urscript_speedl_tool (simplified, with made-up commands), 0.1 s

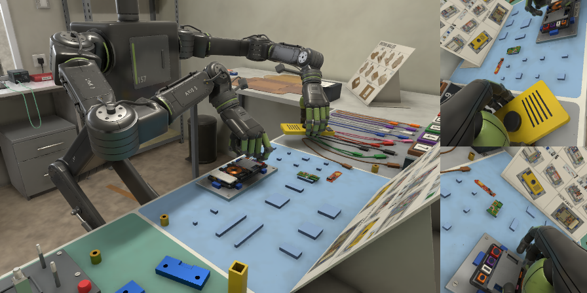R 75 345 711, 1 100 0, 76 -1 -65, 31, tips 15 15 108, 16 79 108, 7 43 74, -10 40 66, -22 39 59. L 277 336 927, -3 100 0, -2 0 100, 67, tips 14 -8 125, 20 -90 125, 4 -91 125, -13 -91 122, -27 -85 109. Base. Camera 388, 0 40 92, 100 -1 0

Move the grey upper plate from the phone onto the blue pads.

right: speedl(in_tool([-0.005, -0.009, 0.021, 0.03, 0.01, 0.04]), a=5)
right: rq_move(172)
right: set_thumb([0.000, 0.000, 0.000])
right: set_index([0.000, 0.000, 0.000])
right: set_middle([0.000, 0.000, 0.000])
right: set_ring([0.000, 0.000, 0.000])
right: set_little([0.000, 0.000, 0.000])
left: speedl(in_tool([0.000, 0.000, 0.000, 0.00, 0.00, 0.00]), a=5)
left: rq_move(115)
left: set_thumb([0.000, 0.000, 0.000])
left: set_index([0.000, 0.000, 0.000])
left: set_middle([0.000, 0.000, 0.000])
left: set_ring([0.000, 0.000, 0.000])
left: set_little([0.000, 0.000, 0.000])
set_base([0.000, 0.000, 0.00])
